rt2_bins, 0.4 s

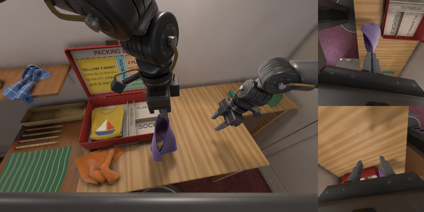R 424 -264 180, 2 26 -97, -100 -1 -2, 50. L 338 -14 389, 0 -14 -99, 100 -1 1, 2. Base. Head 0 52. Camera 126 0 686, 62 0 -79, 0 -100 0

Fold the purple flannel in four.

0 128 128 128 128 128 126 139 128 128 128 128 128 128 246 128 128 85 128 128
